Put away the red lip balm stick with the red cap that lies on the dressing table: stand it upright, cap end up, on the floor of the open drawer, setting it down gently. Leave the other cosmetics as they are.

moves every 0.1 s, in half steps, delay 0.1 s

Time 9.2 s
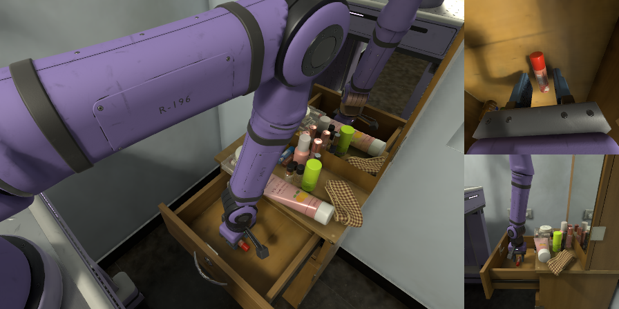C547 R494687340492599508431500427038e521536322

R503496497527500530500
R503496497527500530500
R505496496529500528500
R502496496527500527500
R502496496526500528500
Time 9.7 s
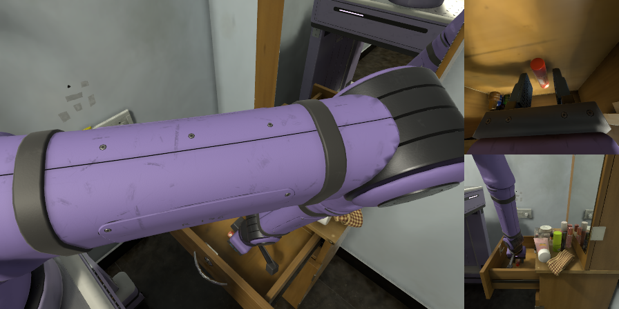C547 R496686339467589532431500427038e533547284

R500496497522500523500
R500496497516500516500
R502496499509500508500
hold
hold
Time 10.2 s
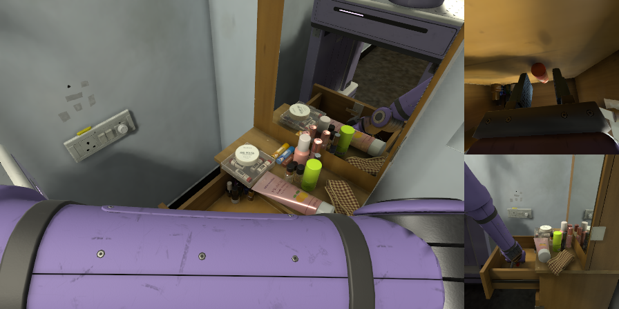C547 R496686338454577544432500427038e533555269

hold
R497498500
hold
R496500501
R496500501
hold
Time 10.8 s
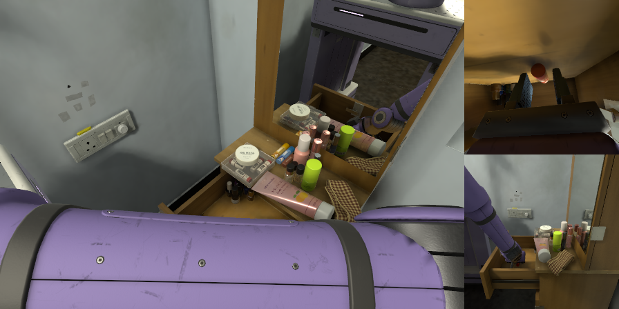C547 R496686338454577544432500427038e533556269

hold
R499500498501502502503
R499500498501502502506
R497500500
R498500501
R498500501500500500469
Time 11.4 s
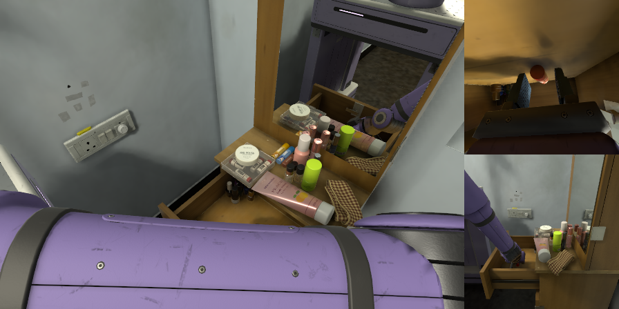C547 R496687338453577545431500428044e533557268

hold
hold
hold
R499494498499500498500
R500490497495500494493
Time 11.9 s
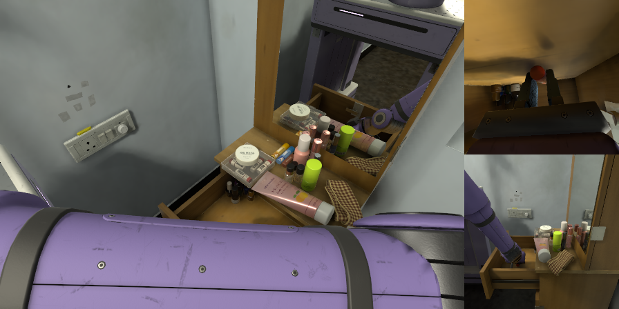C547 R496687338453577544431500428018e533556268

R502486496487500487500
R503480495481500480500
R505478493477500475500
R506480492476500474500
R506482492473500473500
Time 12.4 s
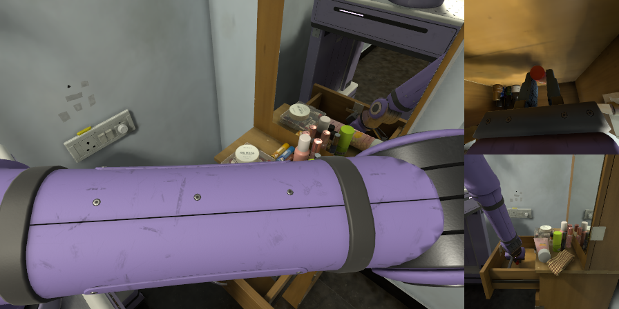C547 R497683337467589532431500428018e532540288

R508482491471500472500
R508484491473500470500
R510486490473500470500
R510488490471500472500
R508490491471500472500
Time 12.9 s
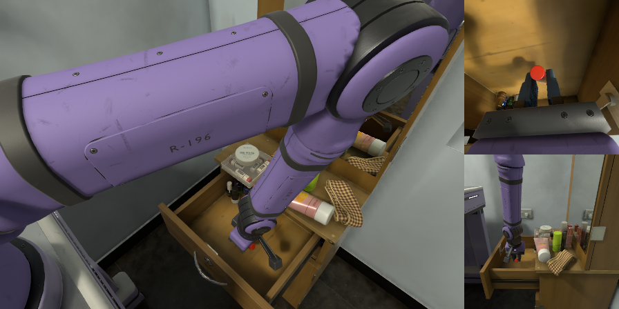C547 R500679334491599509431500428018e519526324

R507492489471500472500e396486651
R510492490473500470500e381498648
R508492491473500470500e370510638
R508494491471500472500e355526633
R508496491471500472500
